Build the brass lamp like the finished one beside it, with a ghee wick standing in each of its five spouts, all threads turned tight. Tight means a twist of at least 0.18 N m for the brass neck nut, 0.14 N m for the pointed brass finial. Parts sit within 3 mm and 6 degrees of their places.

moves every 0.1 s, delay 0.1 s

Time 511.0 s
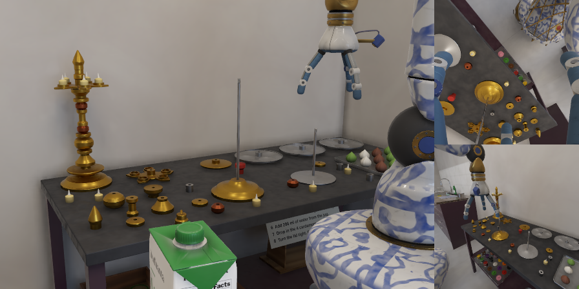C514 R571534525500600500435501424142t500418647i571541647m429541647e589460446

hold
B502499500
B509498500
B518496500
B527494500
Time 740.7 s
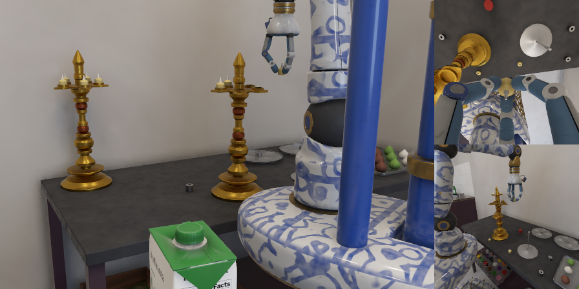C514 R543524576501600501598500482017t500483646i514508646m485509646e554462496

R452510479
R464513485499500501500
R476510490
R488505495
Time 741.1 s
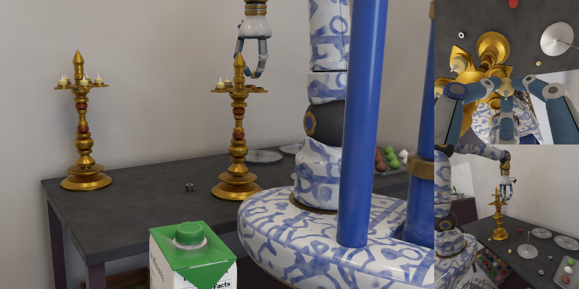C514 R525527569501600500599499483017t500483646i514508646m485509646e552461492

Rm505496497
hold
hold
R501505501501500501500
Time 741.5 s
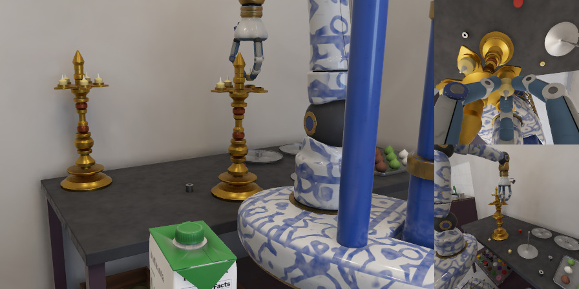C514 R523528568500600500599500483017t500483646i514508646m485508646e551461491

R501510501501500502500
R501510500
R500508500500500501500t500503499i497498499m503497498
R500505500t500501500i499499500m501499500
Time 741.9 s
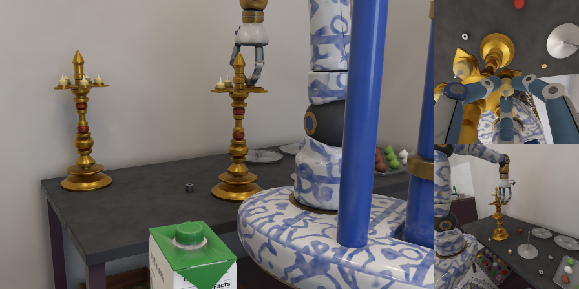C514 R523532568498600501599502483017t500483646i514508646m485508646e552461491

R500503500t500499500i501500500m499500500
Rt500499500i501501500m499501500
Rt500498500i502501500m499501500
Rt500498500i502501500m498501500
Rt500494500i506503500m495503500
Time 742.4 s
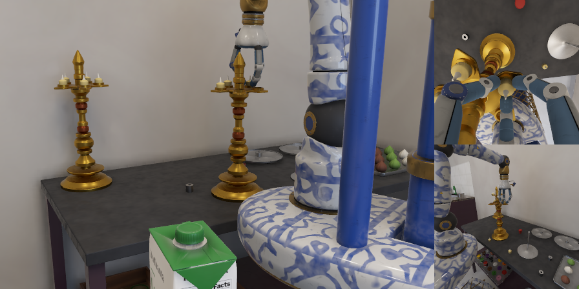C514 R523533568498600501599502483021t500481647i515509646m483509646e552461491

hold
Ri504503500m497502500
hold
Ri501501500
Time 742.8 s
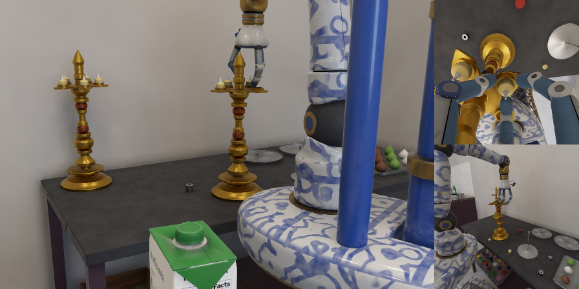C514 R523533568498600501599502483032t500476647i520512646m479512646e552461491

hold
hold
R500489500
R502478501
R508470503
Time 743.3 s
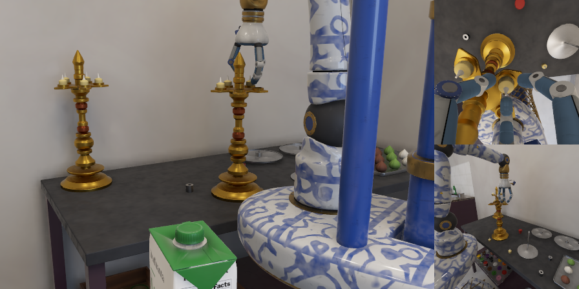C514 R523530568498600501599502483033t500475647i521513646m479512647e552461491

R515469505
R522483508500500499500
R527502510
R532520512499500499500
